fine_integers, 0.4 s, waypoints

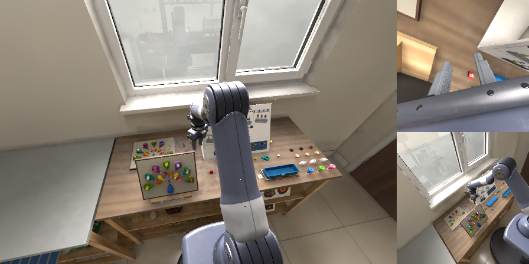R 560 49 133, -11 4 -99, 63 -77 -11, 40. Base. Camera 22 140 785, 69 -12 -71, -17 -98 0
56033,4867,13306,-28766,-10359,1403,4000,0,0,0

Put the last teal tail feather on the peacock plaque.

53648,-6082,15628,-30026,318,2079,4000,-10,103,-1
